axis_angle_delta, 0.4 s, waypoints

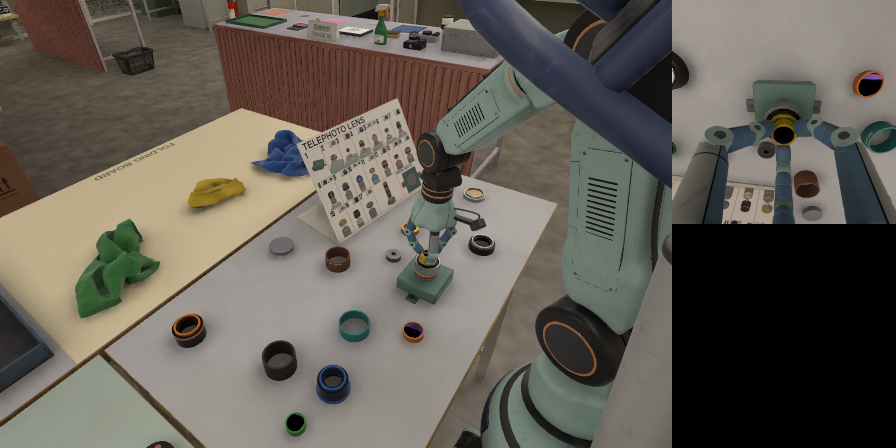R 290 -135 98, 0 0 -100, 47 88 0, 25, tips 0 -21 145, 18 10 145, -17 9 145. Base. Camera 38 500 701, 49 -62 -62, -80 -60 -4

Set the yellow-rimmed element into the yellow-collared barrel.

position: 0.0 0.0 -0.4; rotation: -0.38 -0.89 -0.24 0.1; gripper: 1.0; thumb: 0.0 0.9 -0.4; index: -1.2 -0.7 -0.6; middle: 1.2 -0.6 -0.6
